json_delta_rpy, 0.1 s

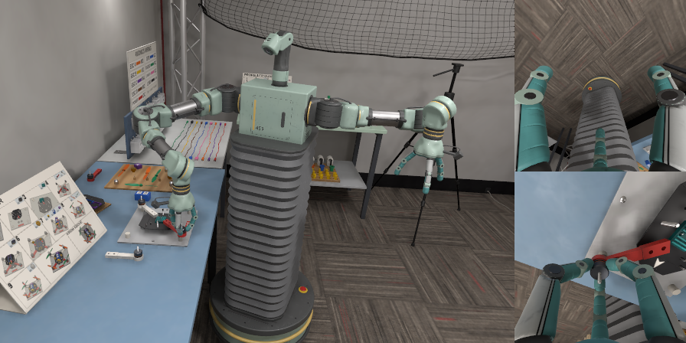R 492 -179 61, 0 0 -100, -96 -29 0, 22, tips 0 -20 146, 16 9 146, -17 9 146. L 204 579 304, 0 0 -100, 99 15 0, 142, tips 0 82 147, 71 -41 147, -71 -41 147. Base. Camera 1485 421 810, -87 -29 -41, -34 94 6

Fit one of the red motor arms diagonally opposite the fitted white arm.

{"right": {"position": {"x": -0.1, "y": 0.2, "z": -2.2}, "grip": 0.05}}
